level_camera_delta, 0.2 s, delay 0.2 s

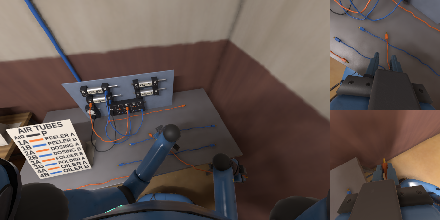R 384 711 144, 67 74 -8, -12 1 -99, 16. L -39 671 353, -30 86 41, 81 0 58, 32. Base. Camera 1638, 0 78 63, 100 0 0

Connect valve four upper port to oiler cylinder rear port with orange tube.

R501484500500500500484 L501501502500498500500 B500500500
